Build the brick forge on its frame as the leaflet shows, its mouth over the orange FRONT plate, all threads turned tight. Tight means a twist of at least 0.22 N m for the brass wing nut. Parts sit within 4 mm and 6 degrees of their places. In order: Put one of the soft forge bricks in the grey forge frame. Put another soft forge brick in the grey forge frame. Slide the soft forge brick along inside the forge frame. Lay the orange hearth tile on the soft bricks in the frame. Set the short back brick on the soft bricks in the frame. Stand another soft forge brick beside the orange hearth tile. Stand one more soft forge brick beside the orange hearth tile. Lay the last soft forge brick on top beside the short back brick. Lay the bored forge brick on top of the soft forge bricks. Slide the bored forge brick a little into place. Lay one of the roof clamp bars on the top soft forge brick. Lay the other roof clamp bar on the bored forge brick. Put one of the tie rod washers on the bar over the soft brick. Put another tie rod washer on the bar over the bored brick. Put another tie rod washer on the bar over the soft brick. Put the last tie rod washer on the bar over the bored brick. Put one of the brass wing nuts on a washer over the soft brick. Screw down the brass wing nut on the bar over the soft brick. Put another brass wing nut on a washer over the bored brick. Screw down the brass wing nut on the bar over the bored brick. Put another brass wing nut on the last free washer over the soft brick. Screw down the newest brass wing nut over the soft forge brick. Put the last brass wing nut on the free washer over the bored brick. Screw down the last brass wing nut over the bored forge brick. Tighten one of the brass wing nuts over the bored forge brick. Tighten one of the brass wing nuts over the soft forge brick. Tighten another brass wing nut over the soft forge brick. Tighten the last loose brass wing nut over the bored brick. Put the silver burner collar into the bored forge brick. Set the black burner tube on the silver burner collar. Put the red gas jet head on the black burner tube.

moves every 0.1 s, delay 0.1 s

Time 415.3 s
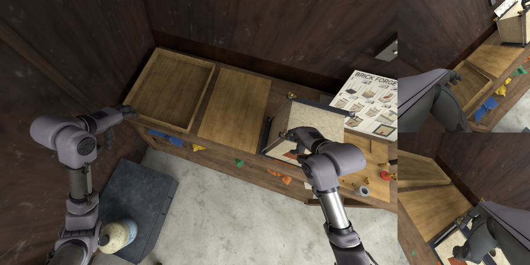C569 R589660300500600500499500600024t515518624i523571625m505544574r489540566l473538559e603638199 L432643308500600500450500414096t515525617i527382616m505381617r483381614l458387595e415645225 E500568

R490500507i500503500
R491500509i500504500
R493501511
R496501512i501506501
R500500512
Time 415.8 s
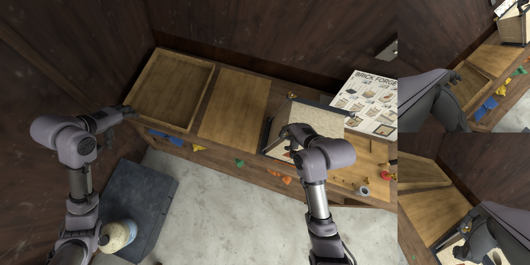C569 R585660304500600500499500600024t515518624i523571625m505544574r489540566l473538559e591645205 L432643308500600500450500414096t515525617i527382616m505381617r483381614l458387595e415645225 E500568

R503500511i501507501
R506500509
R509500507i501506500
R511500504
R512500500i500503500
